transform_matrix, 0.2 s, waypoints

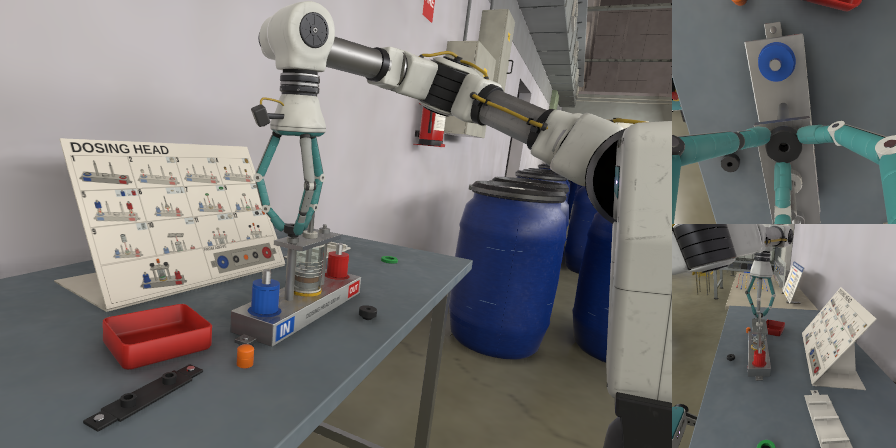R 523 -3 162, 0 -5 -100, 81 -58 3, 26, tips 0 -20 199, 17 10 199, -17 9 199. Base. Camera 113 584 308, 48 -85 -19, -86 -51 9
matrix: 0.580 0.815 0.002 0.523 0.814 -0.579 -0.052 -0.003 -0.041 0.032 -0.999 0.162; gripper: 0.026; thumb: 0.000 -0.020 0.199; index: 0.017 0.010 0.199; middle: -0.017 0.009 0.199
base: 0.000 0.000 0.000

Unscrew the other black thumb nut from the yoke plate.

matrix: -0.046 0.999 0.002 0.524 0.997 0.046 -0.054 -0.003 -0.054 0.000 -0.999 0.162; gripper: 0.012; thumb: 0.000 -0.008 0.195; index: 0.003 0.000 0.193; middle: 0.002 0.002 0.192
